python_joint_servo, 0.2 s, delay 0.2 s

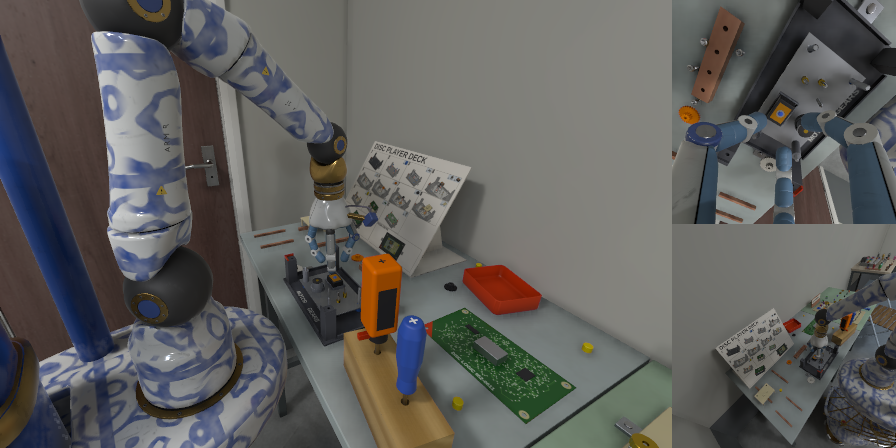R joints 40 -1 47 130 1 48 -165, 376 40 86, 4 1 -100, -99 14 -4, 40, tips 0 -28 147, 24 15 146, -24 14 146. Torso joints 466. Base. Camera 15 -443 437, 56 73 -40, 79 -61 0
arm.servo_j([0.700, -0.013, 0.822, 2.264, 0.012, 0.842, -2.886])
arm.gripper.move(0.040)
arm.move_thumb(0.000, -0.028, 0.147)
arm.move_index(0.024, 0.015, 0.146)
arm.move_middle(-0.024, 0.014, 0.146)
torso.move(0.466)
base.move(0.000, 0.000, 0.000)

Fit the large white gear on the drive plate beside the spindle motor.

arm.servo_j([0.701, -0.020, 0.817, 2.250, 0.021, 0.865, -2.897])
arm.gripper.move(0.043)
arm.move_thumb(0.000, -0.030, 0.147)
arm.move_index(0.026, 0.015, 0.147)
arm.move_middle(-0.026, 0.015, 0.147)
